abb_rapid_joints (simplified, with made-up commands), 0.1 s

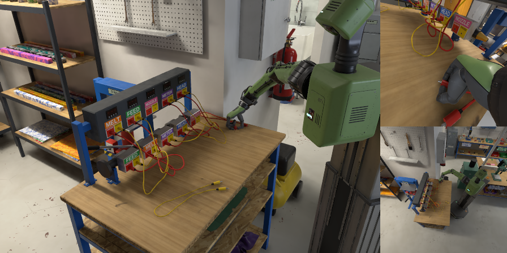R joints -53 70 44 55 88, 157 -644 -4, 5 30 -95, 99 -15 0, 9, tips 17 26 106, 19 56 108, 6 43 74, -10 40 67. Torso joints 793. Base. Camera 718 812 855, -18 -86 -47, -97 22 -3
MoveAbsJ [-53.2,70.3,44.3,54.6,87.9], v10, fine, tool0;
g_MoveTo 8.7;
Set_thumb [17.1,25.7,106.4];
Set_index [18.5,55.9,108.3];
Set_middle [5.8,43.0,74.3];
Set_ring [-9.9,40.2,66.5];
Set_torso [793.2];
Set_base [0.0,0.0,0.0];

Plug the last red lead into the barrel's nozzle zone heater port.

MoveAbsJ [-53.2,70.3,44.3,54.5,87.9], v10, fine, tool0;
g_MoveTo 6.4;
Set_thumb [17.2,26.1,106.3];
Set_index [19.4,52.3,108.2];
Set_middle [5.7,43.2,74.5];
Set_ring [-9.9,40.3,66.5];
